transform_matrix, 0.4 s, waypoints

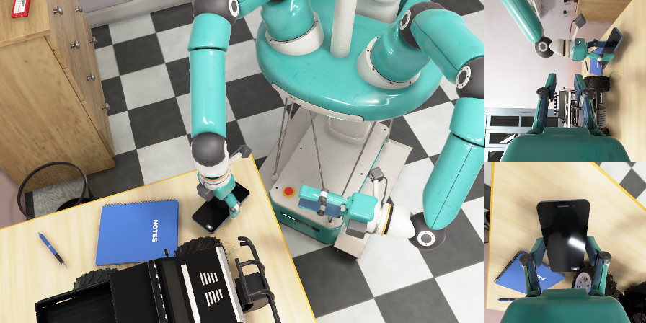R 594 -61 53, 0 0 -100, 18 98 0, 70. L 566 145 212, 18 -98 0, 0 0 -100, 32. Camera 1002 325 1083, -43 -33 -84, -50 86 -8
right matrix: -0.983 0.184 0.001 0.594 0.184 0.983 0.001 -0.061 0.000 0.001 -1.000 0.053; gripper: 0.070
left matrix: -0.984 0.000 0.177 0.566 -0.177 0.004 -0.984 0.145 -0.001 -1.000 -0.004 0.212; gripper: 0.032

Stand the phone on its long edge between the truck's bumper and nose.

right matrix: -0.762 0.648 0.002 0.591 0.648 0.762 0.001 -0.028 -0.001 0.002 -1.000 0.136; gripper: 0.060
left matrix: -0.984 0.000 0.178 0.566 -0.178 0.004 -0.984 0.145 -0.001 -1.000 -0.004 0.212
